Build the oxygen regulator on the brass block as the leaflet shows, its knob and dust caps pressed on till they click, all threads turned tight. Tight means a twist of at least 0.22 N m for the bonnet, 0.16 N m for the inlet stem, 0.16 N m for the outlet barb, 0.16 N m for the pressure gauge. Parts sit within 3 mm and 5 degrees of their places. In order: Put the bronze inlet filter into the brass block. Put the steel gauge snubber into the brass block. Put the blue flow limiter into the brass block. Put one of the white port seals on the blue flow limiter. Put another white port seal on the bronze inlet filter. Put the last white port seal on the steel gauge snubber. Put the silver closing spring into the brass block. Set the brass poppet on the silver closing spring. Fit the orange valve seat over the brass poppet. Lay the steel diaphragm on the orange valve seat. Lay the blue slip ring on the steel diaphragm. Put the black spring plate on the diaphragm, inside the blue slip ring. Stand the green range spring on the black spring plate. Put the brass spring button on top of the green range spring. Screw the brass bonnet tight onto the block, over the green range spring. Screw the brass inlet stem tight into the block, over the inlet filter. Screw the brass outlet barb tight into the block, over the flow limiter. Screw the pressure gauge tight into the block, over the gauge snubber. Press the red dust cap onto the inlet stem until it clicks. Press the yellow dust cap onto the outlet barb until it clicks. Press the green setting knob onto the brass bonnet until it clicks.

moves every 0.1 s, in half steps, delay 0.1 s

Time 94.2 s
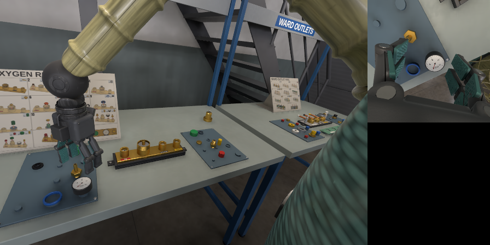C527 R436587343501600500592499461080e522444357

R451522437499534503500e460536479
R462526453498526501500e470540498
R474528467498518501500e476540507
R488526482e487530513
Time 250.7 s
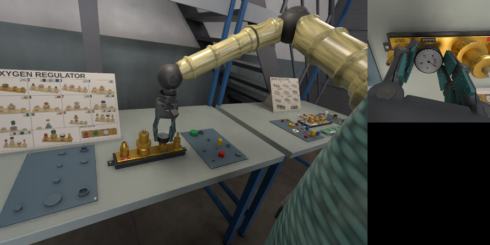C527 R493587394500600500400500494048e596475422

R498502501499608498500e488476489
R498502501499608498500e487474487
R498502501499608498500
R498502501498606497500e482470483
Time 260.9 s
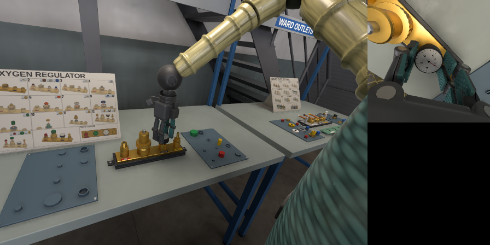C527 R493588395500600500567500574048e582450406

R497502499499614498500e459458453
R497502499499616498500
R497502499499616498500e447454442
R499502498499616498500e445458438
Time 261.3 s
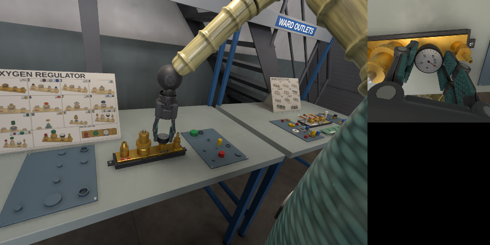C527 R493588395500600499600500499048e573441396

R500502500501616497500e441462433
R500502500501616497500
R498502501499612496500e440472434
R498502501499600496500
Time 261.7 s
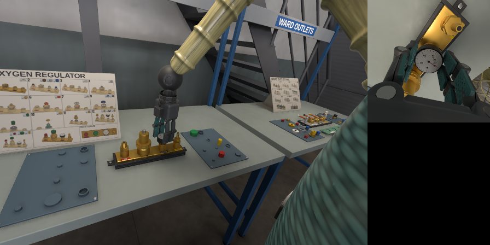C527 R493588395499600500564501423048e562432383

R500504500498584497500e440482432
R500504500499568498500e440486427
R500502500501554497500e443490432
R500502500501540497500e452494445
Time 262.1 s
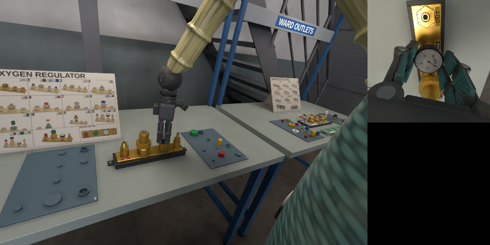C527 R493588395499600500506500400048e550428369

R500502500499532498500e460498454
R500502500500526500500
R500502500500520500500e478500474
R500502500500512500500
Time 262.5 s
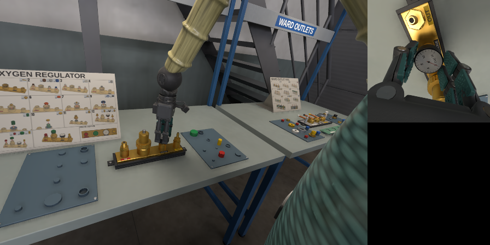C527 R493588395500600500483500402049e543427360

hold
hold
R500502500502502499510
R500502500502502499509
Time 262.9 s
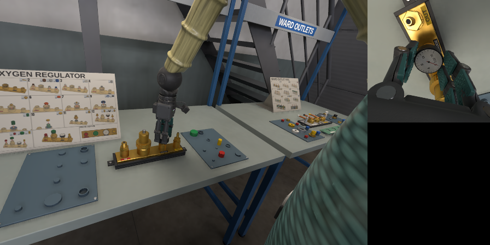C527 R492588395499600500478499402048e541427358

hold
R500500500500500500500
R500496500
R500482500
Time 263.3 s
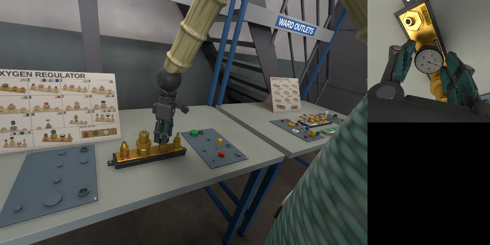C527 R492588395500600500478500403057e540427357

R504468499500494500500
R527456501500474500500
R557454506500450500504e581462525
R585468509500426500500e604466549
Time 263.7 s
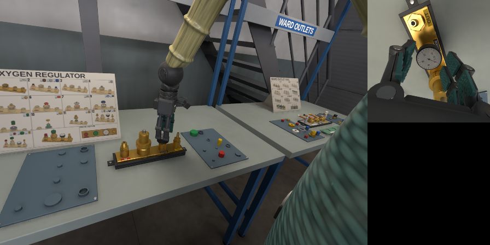C527 R495582395500600500486500401057e545423356

R600488510500410500514
R606502512500404500500
R605510510500402500509e611498566
R605514510500402500500e611506566
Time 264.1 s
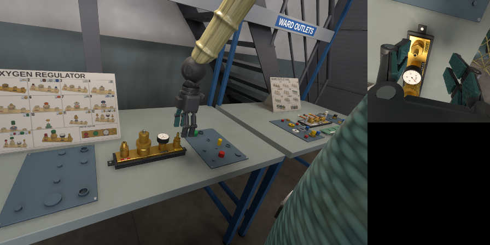C527 R515578397500600500546500411072e568417367

R608518510500404500500e609510560
R608524510500404500500e606516555
R604528508502406499500e604522551
R595530509502412499500e595526545
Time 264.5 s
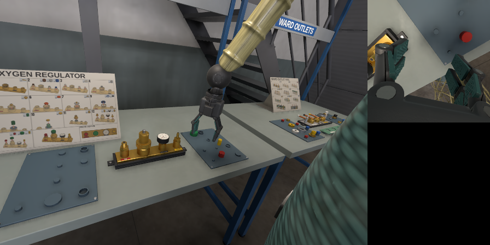C527 R538582399499600500594501465080e592419381

R585530509502424499500e579526539
R567532506501440497500e554524531
R547532502501456497500e525522524
R523528502502478499500e497516517
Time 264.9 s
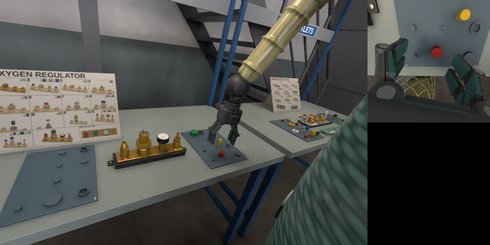C527 R555588401499600500599501517080e611425389

R507522500502494499500e478508510
R502516499e474506505
R500510500e484504501
Re491502501
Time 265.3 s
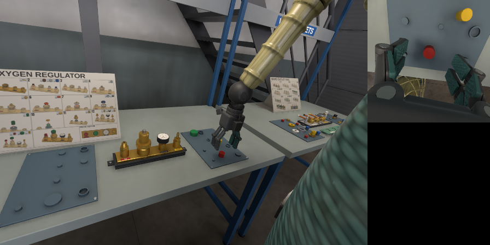C527 R559594401500600500595500531080e609427392

hold
hold
hold
R499512498500500500460
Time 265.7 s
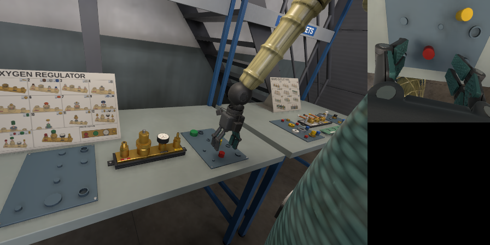C527 R559595401500600500595500531080e608428392

R501524497
R501530497
R499532498
R500526500
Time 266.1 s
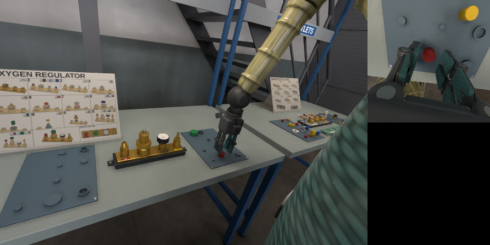C527 R559599401500600500595500531039e602429394

R500518500
R500510500
R501504497500500500472
R499500498
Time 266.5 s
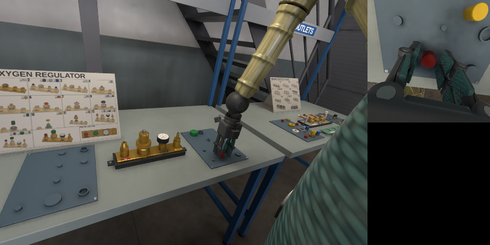C527 R559603401500600500595500531040e595431395

hold
R500500500
hold
hold
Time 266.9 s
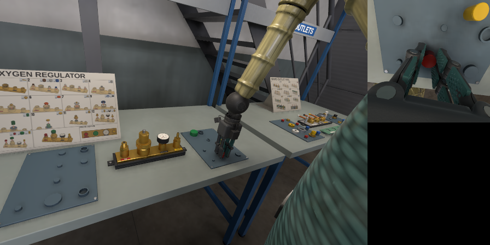C527 R559604401500600500595500531023e595431395

R499484498
R496466498
R481444496e565478486
R460434490e560478482
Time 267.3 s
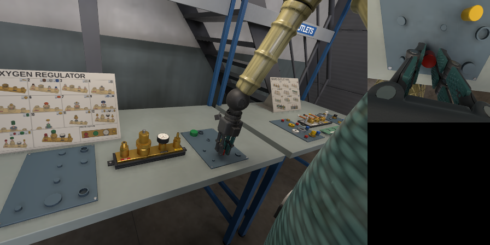C527 R559600401500600500595500531023e599429393

R435434485e531480482
R415440480e501484483
R404448477e477490487
R400454475e465494490
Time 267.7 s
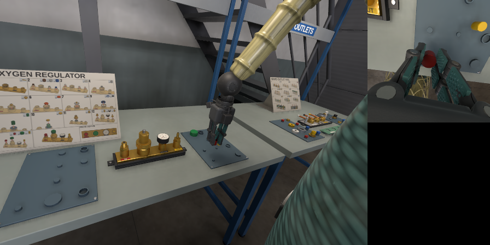C527 R544585397500600500595500531023e605425389

R397460475e456498491
R395466476e447502492
R394470474e443504494
R392472475e440506492
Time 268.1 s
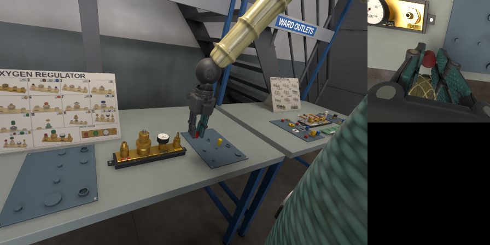C527 R522577392500600500595500531023e595423386

R392474475e437508491
R394478474e435512493
R392480475e433512489
R392482475e432516488
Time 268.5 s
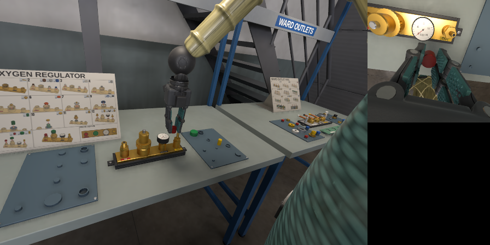C527 R499571387500600500595500531023e581425384

R391482473e431518486
R393484472e428520485
R391486473e427522484
R395490476e428526485
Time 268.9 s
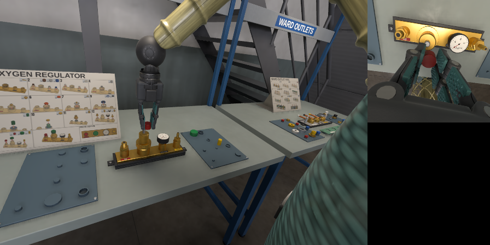C527 R475568381500600500595500531023e566428381

R415510480e435530488
R440530485e442532493
R471546493e457530500
R492552498e469526504
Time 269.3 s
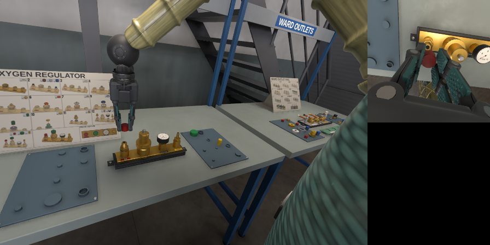C527 R458571377500600500595500531023e551435379

R503544501
R503530501
R502516499
R502510499
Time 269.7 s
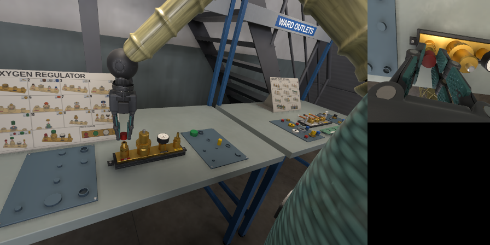C527 R458579378500600500595500531023e546439379

hold
R500502500
hold
R500500500
hold
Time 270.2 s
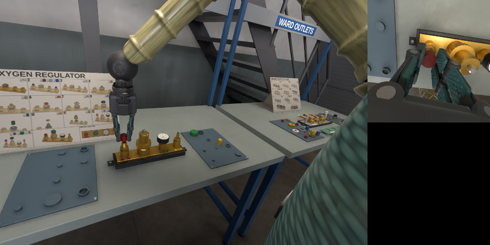C527 R458580377500600500595500531023e545440379

hold
hold
R501500502
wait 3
R501508497
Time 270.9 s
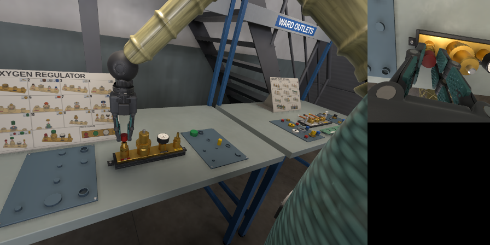C527 R459580378500600500595500531023e546440380

R501518497
R501524497
R500524500
R500524500
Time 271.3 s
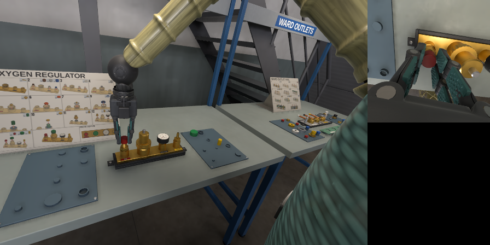C527 R459584378500600500595500531023e544441379

R499524498e490516507
R499522498
R500518500
hold
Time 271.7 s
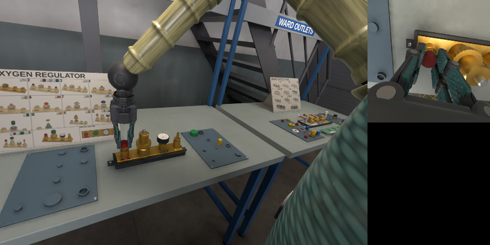C527 R459588378500600500595500531023e542444380

hold
R500512500
R500506500
R500500500
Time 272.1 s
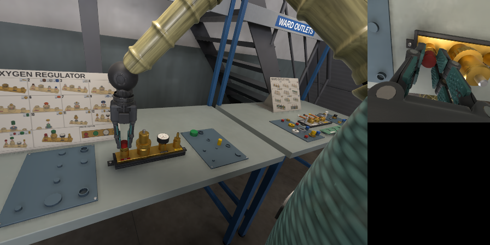C527 R459588378500600500595500531023e542444380

R500496500
hold
R500494500
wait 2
R500494500500500500516
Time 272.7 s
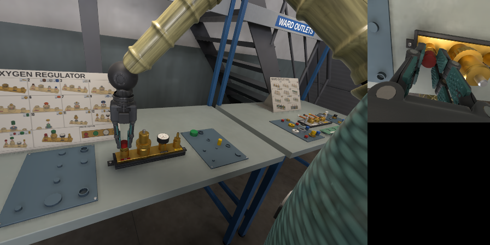C527 R459588378500600500595500531023e542443380

hold
hold
hold
R501492497
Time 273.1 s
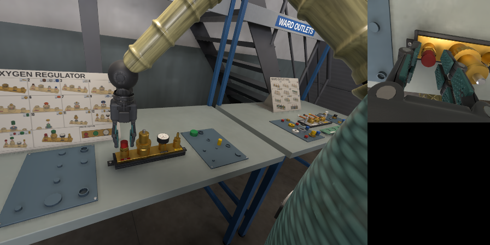C527 R459587378500600500595500531039e543443380

R502476499
R502450499
R500426500e537466497
R521426510e554464505
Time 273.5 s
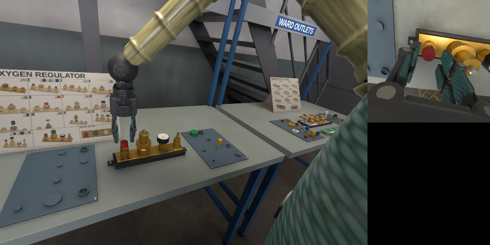C527 R459579377500600500595500531039e545440379

R562450529e572464515
R594476544499500498503e583470524
R604492549e585476528
R604502549500500500509e583482527
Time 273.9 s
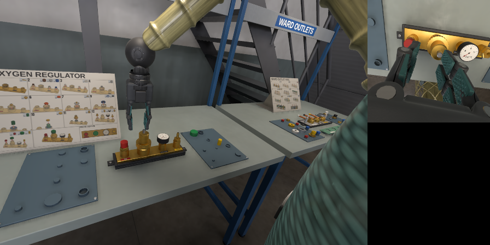C527 R473570384500600500595500531042e560432382

R603506547e581484525
R604508549501500497513e581488525
R604510549e582492523
R604512549500500500513e583494520
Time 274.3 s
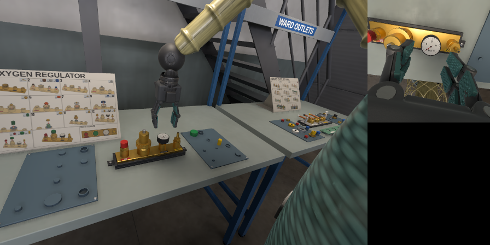C527 R495571394500600500595500531064e578429387

R603512547e581496518
R603514547501500497507e581500518
R603516547e580504516
R603518547e581506514
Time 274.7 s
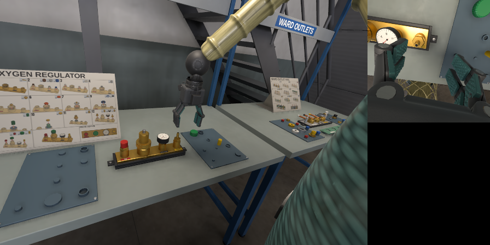C527 R518574404500600500595501532081e596428392

R603518547e580506512
R603522547e577510511
R601524548e576512510
R596528547e572516510
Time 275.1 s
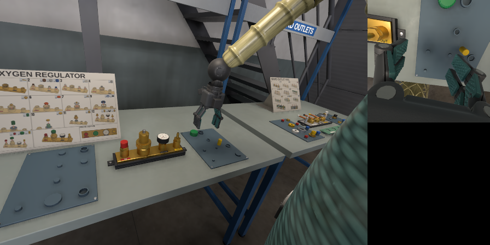C527 R538578413500600499595500531081e615430395

R588530543502502499500e563518509
R574532535
R558536526
R535534517
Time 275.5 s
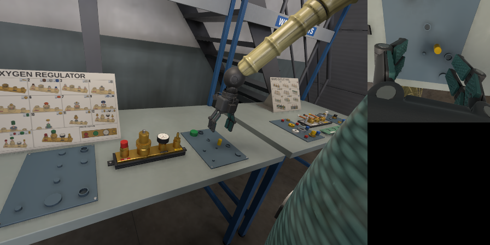C527 R558585422499600499595501531081e629435397

R514530507
R504522502
R500514500e494508509
R499506498e502506506
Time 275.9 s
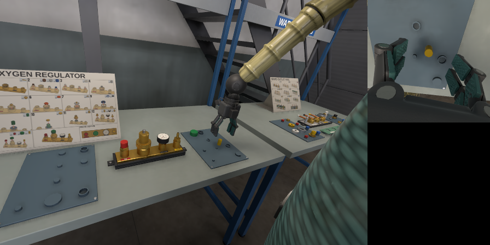C527 R562591424500600500595500531081e629437399

Re499502503
hold
hold
hold
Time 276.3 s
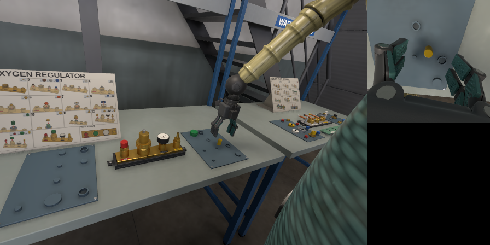C527 R562592424500600500595500531081e629438400

hold
R500512500500500500460
R499526498500500500460
R499536498500500500460
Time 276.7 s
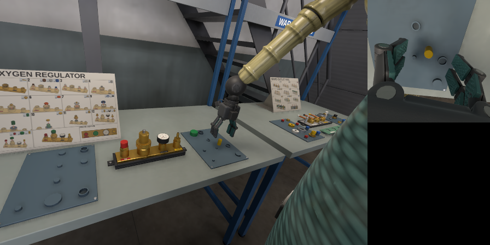C527 R562594424500600500595500531076e628438401

R500536500500500500465
R500530500
R499520498
R499512498
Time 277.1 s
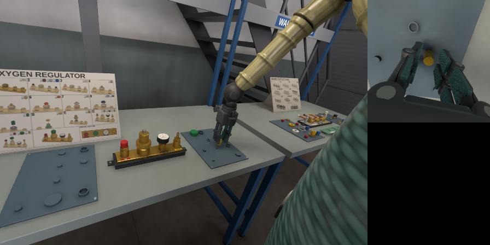C527 R562600424500600500595500531032e622441404

R500506500500500500474
hold
hold
hold
